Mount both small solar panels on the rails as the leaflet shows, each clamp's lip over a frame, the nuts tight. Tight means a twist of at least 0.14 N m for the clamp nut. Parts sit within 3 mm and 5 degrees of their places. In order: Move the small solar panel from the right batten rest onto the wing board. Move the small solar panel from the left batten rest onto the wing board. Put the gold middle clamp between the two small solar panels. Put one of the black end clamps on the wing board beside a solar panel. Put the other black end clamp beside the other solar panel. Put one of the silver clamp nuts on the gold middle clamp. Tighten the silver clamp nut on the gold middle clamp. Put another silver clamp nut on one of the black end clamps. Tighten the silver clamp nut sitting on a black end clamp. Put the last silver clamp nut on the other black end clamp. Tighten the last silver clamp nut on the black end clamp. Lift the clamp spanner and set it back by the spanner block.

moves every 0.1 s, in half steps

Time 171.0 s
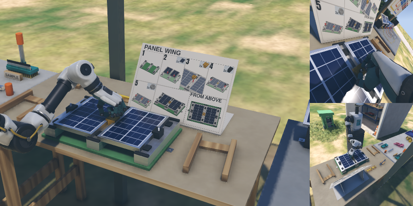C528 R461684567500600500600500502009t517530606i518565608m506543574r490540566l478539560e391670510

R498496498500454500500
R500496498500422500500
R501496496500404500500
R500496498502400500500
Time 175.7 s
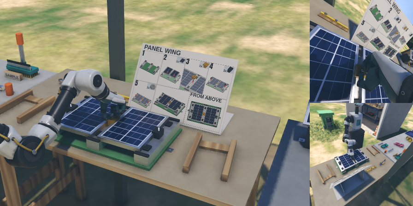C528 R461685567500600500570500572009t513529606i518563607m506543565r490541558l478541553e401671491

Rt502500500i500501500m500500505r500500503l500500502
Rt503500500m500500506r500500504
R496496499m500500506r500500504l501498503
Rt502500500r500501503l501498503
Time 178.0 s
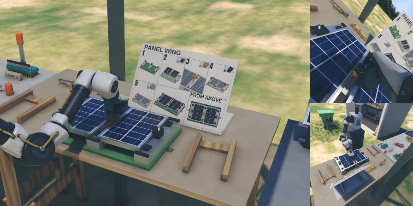C528 R462686567500600500522500597010t517529606i518564607m507544574r490540566l479539560e411664484

hold
hold
Ri500496501
Rt500497501i500496501
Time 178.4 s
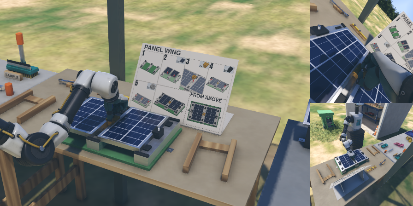C528 R461686567500600501522499597004t517533606i518561607m507544574r490540566l479539560e411664485

Rt500497500i500496501
Ri500496501
R497506495t501504499i501497499l500500499
Rt502512495i502491495m500500497r500500497l500500498
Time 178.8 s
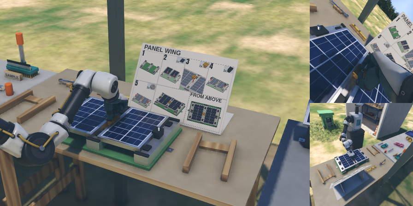C528 R462686568500600501522499597004t517531606i519557607m507544574r490540566l479539560e411664485

Rt502518491i503486491l501500497
R495504495498510502500t502517491i503485490m500500497r500500497
R495504495496538501500t502517491i503483490m500500497r500500497l501501497
R496506497496566501500m500500497
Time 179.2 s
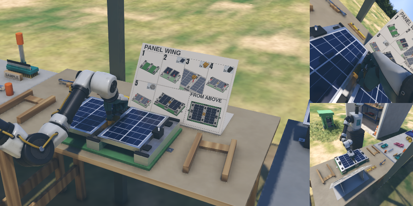C528 R461685567499600501531500595002t517534606i519558607m507544570r491540562l479539556e410666485

R496506497498582500500i503483490m500500497r500500497l500500498
R497506495498578500500m500500497r500500497l500500498
R499506496498550500500
R499506496t506517490m500500497r499501498l500501498
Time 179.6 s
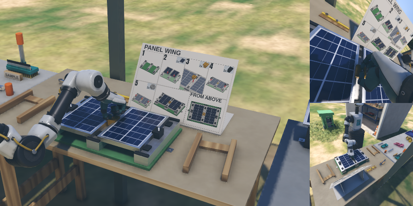C528 R461685568500600501570500571002t514534606i519558607m507544566r491540559l479540553e401671492

hold
hold
R498496498500500500500t504512494i501489494
Rt501503499i500497499m500500501
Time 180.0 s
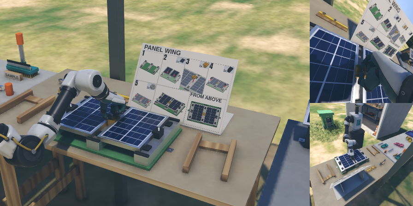C528 R461685568500600501571500570002t514534606i519558608m507544564r490541558l479541552e401671492

Rt500498500i500501500
Rt500496501i500504500
Rt500495500i500505500
Rt500496501
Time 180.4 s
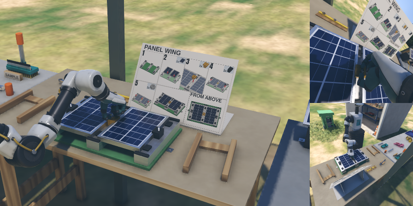C528 R461685567500600501571500570006t514531607i519560608m507544565r490541558l479541552e401671492

Rt499497500
hold
Rt500499499
R498492498
R498490498t500501500
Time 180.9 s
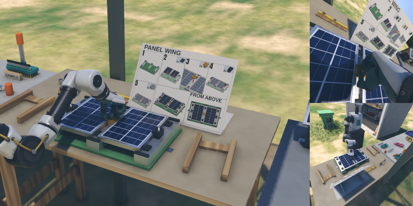C528 R461685567500600501571500570011t513528606i519563608m507544565r490541558l479541552e401671492

R498490498498502500500t501501500i499501500m500500502r500500502l500500502
Rt503501500m500499505r500500504l500499504
Ri499501500m500500506l500499503
Rm500500506r500500502
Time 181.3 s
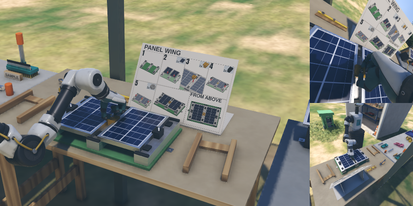C528 R461684567500600500572501570009t516529606i518564608m507543570r490540561l478540556e401671492

Rt501500500r500500502l500500502
Rt501500500m500500503r500500502l500500503
Rr500500502l501500502
Rr500500502l501500502
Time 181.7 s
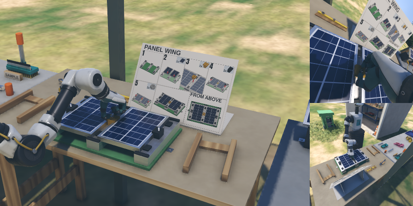C528 R461684567500600500572501570010t517529606i518564608m507543574r490540564l478539558e401671492

R496496499500498500500r500500502
R498496500500476500500r500500502
R498496498502446500500
R500496498502426500500
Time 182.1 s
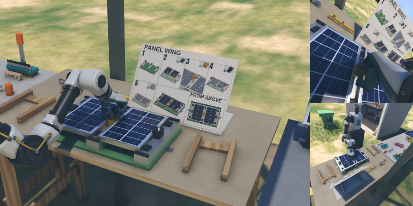C528 R461685567500600500555500584010t517529606i518564608m507543574r490540566l479539559e404669489

R498496498502420500500
R498494500502438500500
R498494500502468500500
hold
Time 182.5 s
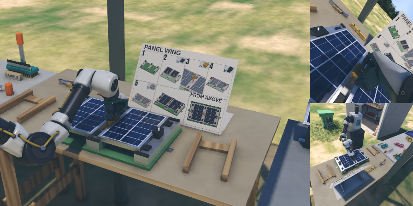C528 R462684567500600500523500597010t517529606i518564608m507543574r490540566l479539559e411664485

hold
hold
hold
R496500499
R496506497
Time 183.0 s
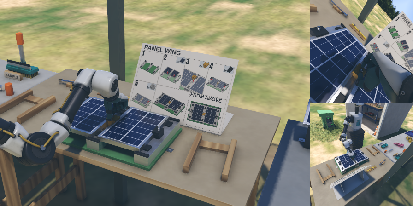C528 R461685567499600500523500597010t517529606i518564608m507543574r490540566l479539559e411664485

R496510497
R498510498498502498500
Rt500505500i500496500
R496506497i500496501
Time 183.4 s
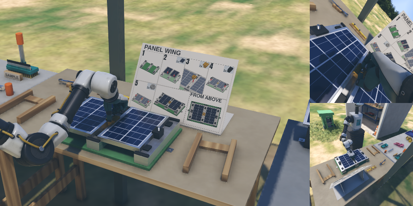C528 R461686567500600500524500597008t517530606i518563607m507543574r490540566l479539559e411665485

hold
Ri500496501
Rt500497500
Ri500496501
Rt501503499i501497499m500500499
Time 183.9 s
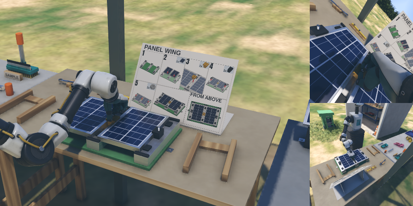C528 R461686567501600501524499597005t517531606i518558607m507543574r490540566l479539559e411665485

R497506495498500502500t502512495i502491495m500500497r500500497l500500498
R497506495t502518491i503486491
Ri503485491m500500497r500500497l501500497
R496504497498510500500t502517491i503484491m500500497r500500497
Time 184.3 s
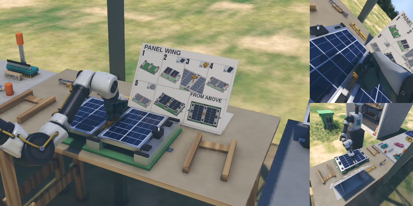C528 R461686567500600500524500597002t517534606i518559607m507544571r490540563l479540557e411665485

R496506497498538500500m500500497l501501498
R497506495498566500500m500500497r500500497l500500498
R497506495498582500500m500500497l500500498
R499506496498576500500m500500497r500501497l500500498
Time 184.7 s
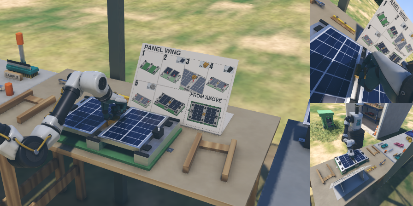C528 R461686568500600501562500579002t514534606i518559607m507544567r490540560l479540554e404669488

R499506496498548500500
Rm500500497r500501498l500501498
R501504494498506502500
Rt507517490m500501498r500501498l500501498
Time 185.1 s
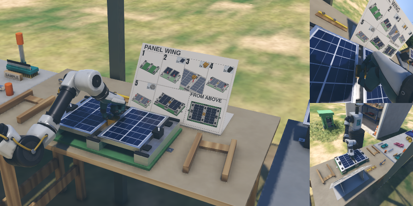C528 R461686568500600500572500569002t513534606i519558607m507544564r490541557l478541552e400671492

hold
R498496500500500500500t507516491i503486492
Rt503508497i501493497
Rt499500500i500501500m500499500r500499501l500500501
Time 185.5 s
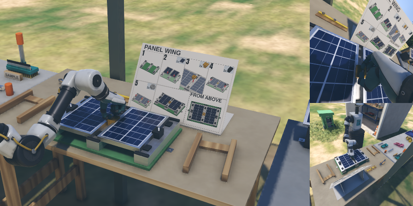C528 R461685568499600501572500570003t514534607i518558607m507545563r490542556l478541551e401671492

Rt499497501i500503500
Rt499495501i499505500r500500501
Ri500504500
Ri500502500
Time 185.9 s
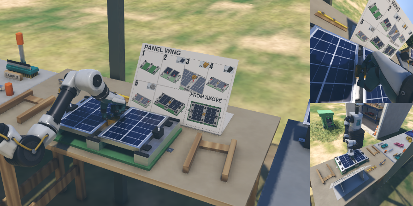C528 R461685568500600500572500569008t513530607i518563607m507544563r490542557l478541552e400671493

Rt500498499
hold
R496494497
R499490494t500501500
R499490494498502500500t501501500i500501500m500500503r500500502l500500501
Rt503501500m500500506r500498503
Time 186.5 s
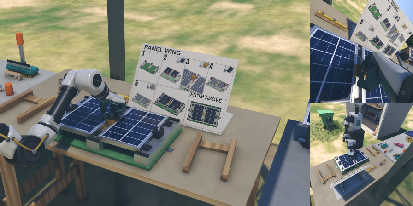C528 R461685567499600500572500569009t513529606i518563607m507544563r490542557l478541552e401671492

Rt503500500m500500506r500499506l501498504
R498496500t503500500m500500506l501499503
Ri499501500m499500505r500500504
Rm499500504l500500502
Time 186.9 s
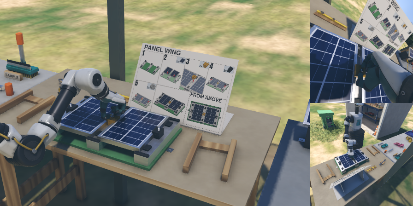C528 R461685567499600499573501569009t517530606i518564607m507543572r491540564l479540556e401671493

Rr500500502
hold
Rm500500501l500500502
R498496500500490498500
R498496500502464500500
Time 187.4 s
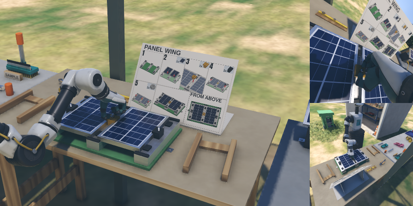C528 R461685567500600500570500572009t517530606i518565607m506543574r491540566l478540559e401671492

R498496498502438500500l500499501
R500496498502424500500
R498496498502430500500
R498494500502456500500l501500500
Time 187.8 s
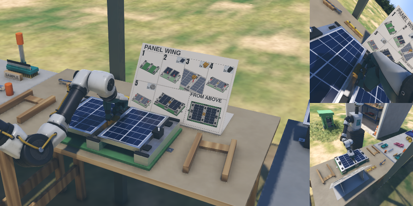C528 R462685567500600500530500595009t517530606i518565607m506543574r491540566l478539560e409666485

hold
R496496501500496500500
hold
hold
R498496498
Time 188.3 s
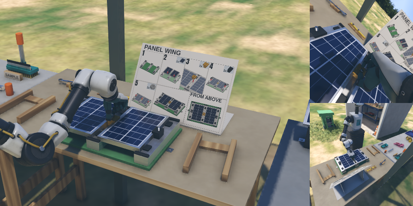C528 R461685567500600500527500596009t517530606i518565607m506543574r491540566l479539559e411665485

hold
hold
hold
R498500500
R498506498500502500500
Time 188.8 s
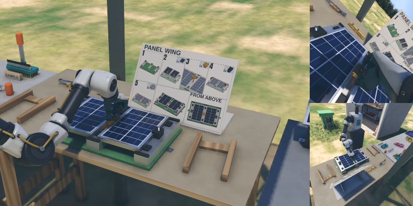C528 R462685567500600500527500596009t517530606i518565607m506543574r491540566l479539559e411665485

R498510498
R498508498t500502500i500498500
Rt500505500i500496501
R496506497
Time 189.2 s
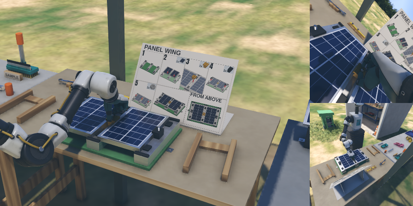C528 R462686567500600501528499596007t517531606i518564607m506543574r491540566l479539559e410665485

Ri500496501
R496508497t500499501i500496501
R496506497498500500500t500496501i500496501
Rt500496500i500496501
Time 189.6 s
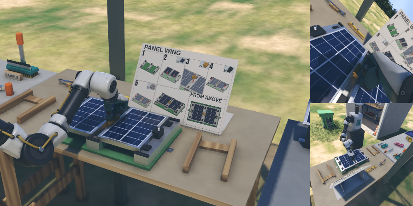C528 R462685567500600501528499596004t517532606i518559607m506543574r491540566l479539559e410665485

Ri500496500
Rt500501500i500499500
Rt501509497i501494497m500500498r499500499l500500499
R497506495t502516493i503488493m500500497r500500497l500500497
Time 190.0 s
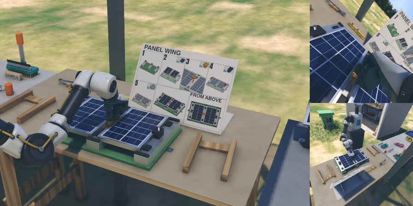C528 R462686567500600501528499596002t517534605i519558607m506543573r490540565l479539559e410665485

Rt502517491i503484491m500500497
Rm500500497r500500497l501500497
R494506497498522500500t502516491m500500497r500500497l501501498
R499506496498554500500t504516491i501484490m500500497l501501498
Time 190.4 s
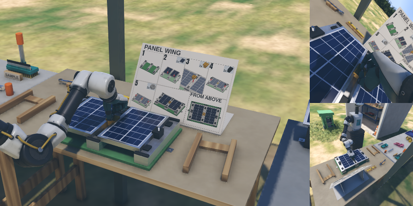C528 R461686567500600501536499593001t515535606i520558607m506543569r490540561l479540555e410666485

R499506496498578500500m500500497r500500497l500500498
R501508494498584500500m500500497l500500498
R501508494498564500500t507517490m500500497r500501497l500500498
R503506492496534499500
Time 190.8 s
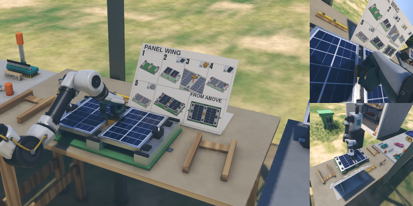C528 R461686568500600502572499569001t513534606i519558607m506543566r491540558l479540553e400671491

Ri503484490m500501498l500501498
Rr499501499
hold
R498496500500500500500t505512494i501489494
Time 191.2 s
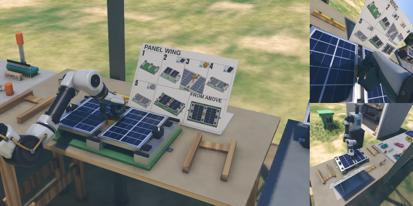C528 R461686568500600501575499566001t514534606i520557607m506544564r490542557l479541551e400672493

Rt501503499i500497499r501500500
Rt499498500i499502500l500500501
Rt500496500i500504500
Rt499495501i499505500
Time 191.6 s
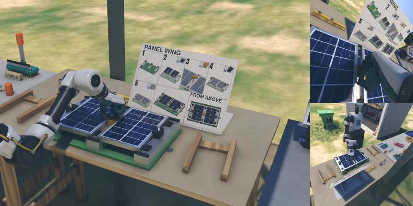C528 R461685568500600501575499566006t514531606i519560607m506544564r491542557l478541552e400672493

hold
Rt500497500
Ri500501500
R498496498
R499492494
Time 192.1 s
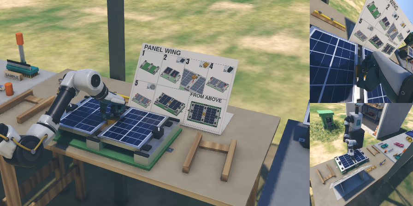C528 R461685568500600501575499566010t513528606i519563607m506544564r491542557l478541552e399672493

R501490492498502500500
R499490494t502501500i500501500m500499505r499500503l501498502
Rt503501500i499501500m500499507r499499504l500499504
Rt503501500i499501500m500499507r499499507l500499503
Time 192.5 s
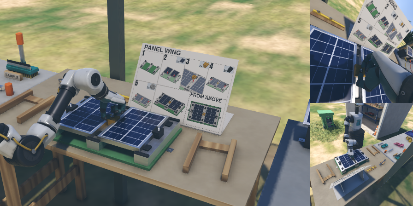C528 R461684567500600500575500566009t515529606i519563607m506543568r490541559l479539554e400671493

Ri499501500m500500505
Rt501500500m500501504r500500504l500500502
Rm500500502r500500502
Rm500500501
Rm500500501r500500501l501500502
hold
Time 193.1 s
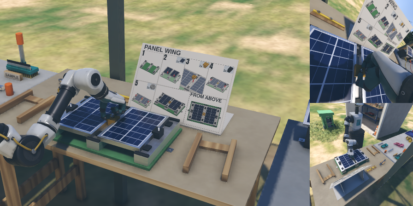C528 R461684567500600500575500566010t517529606i518565607m506543574r490540566l478539558e400671493

R498496500500480500500
R498496500500450500500l500500501
R500496498500428500500
R500496498502424500500
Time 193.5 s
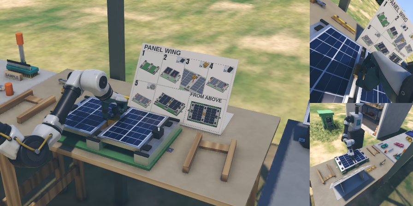C528 R461685567500600499555500583010t517529606i518565607m506543574r490540566l479539559e405669488

R498496498502444500500
R498494500502472500500
hold
hold
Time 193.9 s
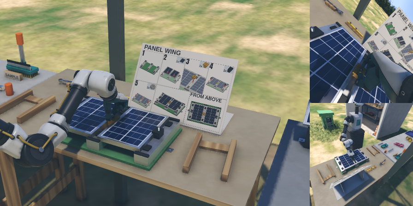C528 R462684567500600500532500595010t517529606i518565607m506543574r490540566l478539559e410665485

hold
hold
R496500499
R496504499
R496510501
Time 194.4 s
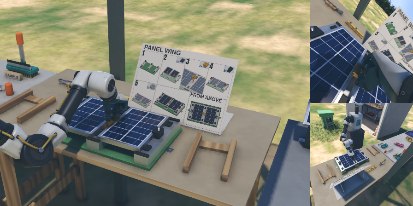C528 R462685567500600500532500595010t517529606i518565607m506543574r490540566l478539559e410666485

R496508501
R496508499t500505500i500496501
R496506499
Ri500496501
